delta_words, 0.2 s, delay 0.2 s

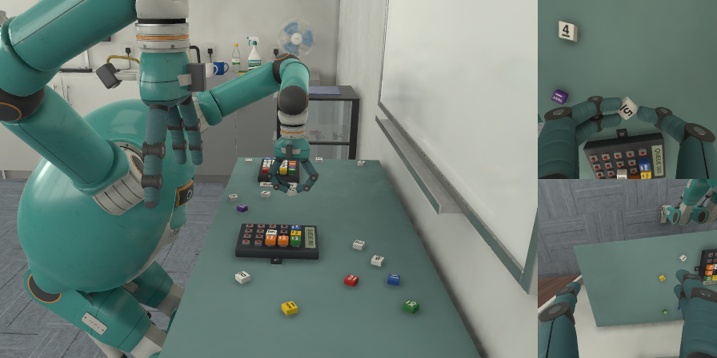R -119 195 553, 0 100 0, 12 0 99, 126, tips 0 -75 146, 12 74 147, -12 74 147. L 60 447 1122, 0 100 1, 96 0 -27, 18, tips 0 20 130, 12 -14 131, -12 -15 131. Base. Camera 512, 0 35 94, 100 0 0

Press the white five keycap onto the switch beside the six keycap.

R right 0 tipaway 0t500500500i500500500m500500500 L left 37 down 1 near 117 tipnear 1 ccw 42 close 15t500495498i500504498m500505498 B500500500
